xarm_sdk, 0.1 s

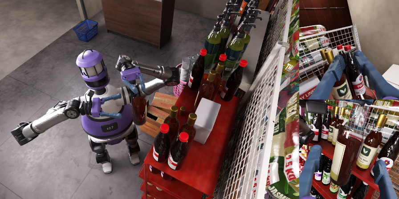R 374 82 1586, 21 98 0, 98 -21 0, 100. L 398 177 1706, 98 10 15, 10 -100 1, 19. Camera 928 51 2326, -58 19 -79, 30 95 1
right.set_servo_cartesian([374.4, 82.0, 1586.4, -20.0, -89.8, -82.0])
right.set_gripper_position(850)
left.set_servo_cartesian([398.5, 176.6, 1705.6, 2.9, -81.2, -177.1])
left.set_gripper_position(160)

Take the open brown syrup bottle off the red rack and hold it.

right.set_servo_cartesian([372.7, 82.4, 1586.6, -92.8, -89.9, -9.2])
left.set_servo_cartesian([397.7, 172.6, 1705.2, 0.5, -81.3, -175.5])
left.set_gripper_position(2)
